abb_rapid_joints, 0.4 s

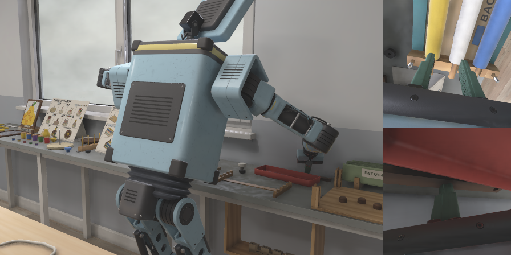R joints 69 41 -61 74 62 -51 -2, 628 -278 787, 44 25 -86, -50 87 -1, 0. L joints 121 72 -112 119 -93 78 -45, 400 363 933, 0 0 -100, -100 3 0, 40. Torso joints 457. Base. Camera -1101 -873 1274, 80 58 -16, 59 -81 1
T_ROB_R: MoveAbsJ [68.8,40.5,-61.0,74.4,61.7,-51.2,-2.2], vmax, fine, tool0;
T_ROB_R: g_MoveTo 0.0;
T_ROB_L: MoveAbsJ [121.0,72.5,-112.3,119.4,-93.1,77.7,-44.9], vmax, fine, tool0;
T_ROB_L: g_MoveTo 40.0;
Set_torso [457.0];
Set_base [0.0,0.0,0.0];

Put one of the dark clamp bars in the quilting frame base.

T_ROB_R: MoveAbsJ [68.9,42.3,-60.4,75.5,62.9,-52.2,-3.1], vmax, fine, tool0;
T_ROB_R: g_MoveTo 0.5;
T_ROB_L: MoveAbsJ [121.0,72.5,-112.3,119.4,-93.1,77.8,-45.0], vmax, fine, tool0;
Set_base [0.0,0.2,0.0];
